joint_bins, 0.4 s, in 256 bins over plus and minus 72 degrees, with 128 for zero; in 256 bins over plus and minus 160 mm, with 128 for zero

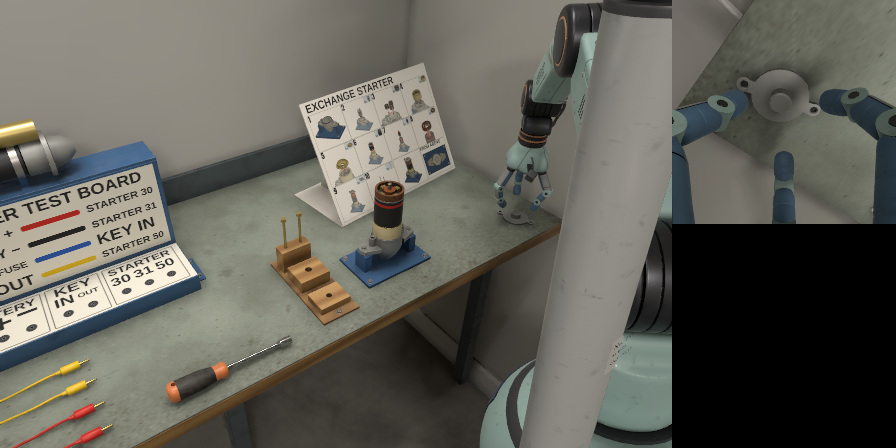R joints 43 58 70 5 48 -60, 442 -435 58, 0 0 -100, 97 22 0, 63, tips 0 -39 146, 34 19 147, -34 20 146. Torso joints 305. Base. Camera -173 501 744, 67 -45 -59, -56 -83 -1

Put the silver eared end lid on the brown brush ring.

128 128 128 128 128 128 113 128 128 128 128 128 128 128 128 128 128 128 128 128
